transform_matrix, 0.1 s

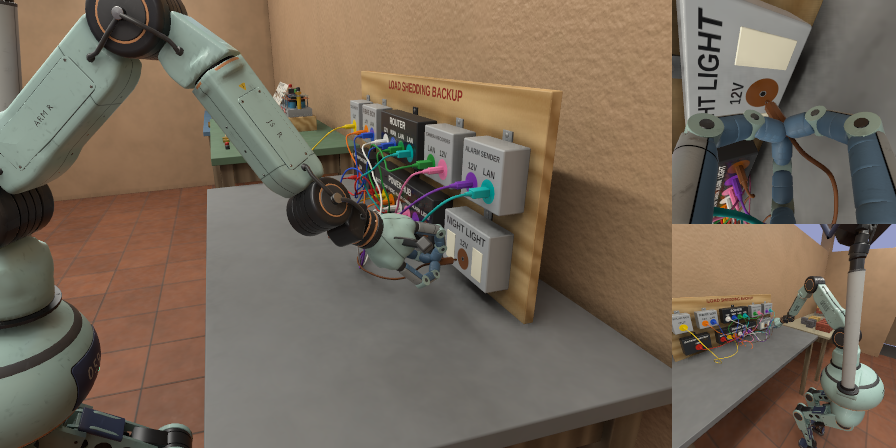R 647 -126 72, 83 13 -54, -56 16 -81, 2, tips 0 -7 130, 9 4 133, -10 4 133. Base. Camera 315 -786 424, 22 91 -35, 97 -25 -4
matrix: 0.019 -0.557 0.830 0.647 -0.978 0.162 0.131 -0.126 -0.207 -0.814 -0.542 0.072; gripper: 0.002; thumb: 0.000 -0.007 0.130; index: 0.009 0.004 0.133; middle: -0.010 0.004 0.133
base: 0.000 0.000 0.000

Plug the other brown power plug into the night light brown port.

matrix: 0.013 -0.547 0.837 0.651 -0.979 0.163 0.121 -0.126 -0.203 -0.821 -0.533 0.071; gripper: 0.000; thumb: 0.000 -0.004 0.128; index: -0.001 -0.001 0.125; middle: 0.000 0.000 0.125
